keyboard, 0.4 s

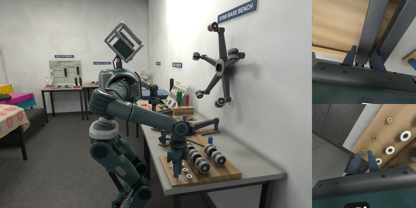R 89 461 685, 1 100 0, 48 -1 88, 20. L -19 433 1522, 1 100 1, 20 0 -98, 41. Base. Camera 500, 0 23 97, 100 0 0

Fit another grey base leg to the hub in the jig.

L> f5 x40
